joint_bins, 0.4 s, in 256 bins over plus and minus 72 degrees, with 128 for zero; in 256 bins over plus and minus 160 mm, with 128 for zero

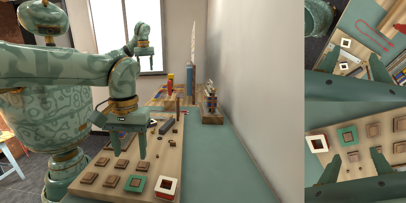R joints 112 47 -108 96 128 -96 -14, 518 -259 114, -1 1 -100, -100 -1 1, 60. L joints 124 60 -88 112 162 -135 37, 419 291 286, 1 0 -100, 93 37 1, 60. Torso joints 294. Base. Camera 665 -562 348, -24 93 -29, 97 23 -7

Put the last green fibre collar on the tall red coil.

119 128 128 120 120 135 118 140 128 128 128 128 128 128 128 139 128 128 128 128
